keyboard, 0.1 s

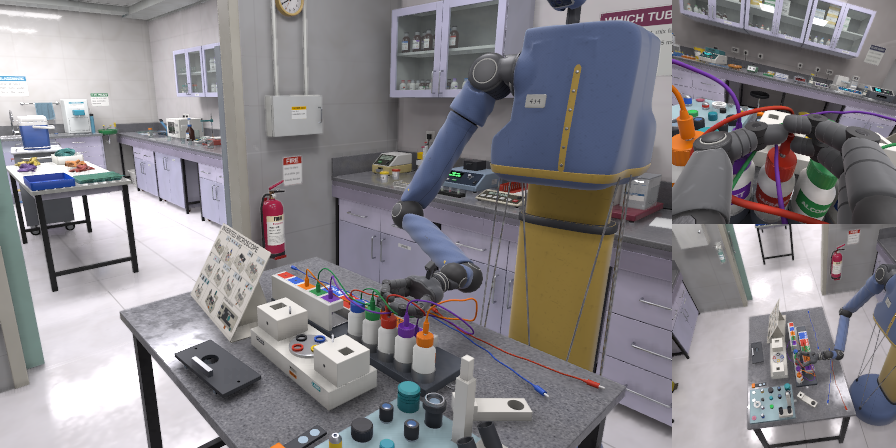R 131 518 1074, -77 5 -64, -64 -15 76, 0, tips 0 -7 159, 15 8 156, -15 18 161. Base. Camera 690, 0 27 96, 100 1 0

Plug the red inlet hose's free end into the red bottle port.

-
